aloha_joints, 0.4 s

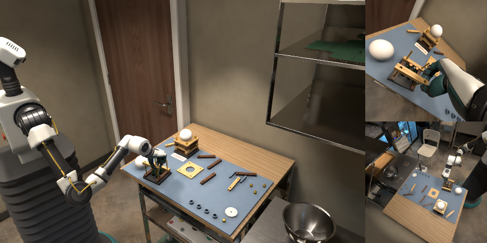R joints 2 40 116 41 -74 2, 449 -348 120, 1 -1 -100, 97 26 1, 12, tips 15 33 124, 24 59 125, 6 60 125, -10 42 56, -22 42 51. Torso joints 443. Base. Camera -103 -1313 983, 53 70 -48, 78 -62 -5
[0.038, 0.694, 2.023, 0.721, -1.297, 0.035, 0.12, 0.015, 0.033, 0.124, 0.024, 0.059, 0.125, 0.006, 0.060, 0.125, -0.010, 0.042, 0.056, -0.022, 0.042, 0.051, 0.443, 0.000, 0.000, 0.000]

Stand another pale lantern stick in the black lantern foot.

[0.029, 0.668, 2.004, 0.702, -1.281, 0.012, 0.00, 0.016, 0.043, 0.121, 0.023, 0.054, 0.124, 0.006, 0.056, 0.123, -0.011, 0.042, 0.057, -0.021, 0.041, 0.051, 0.443, 0.000, 0.000, 0.000]
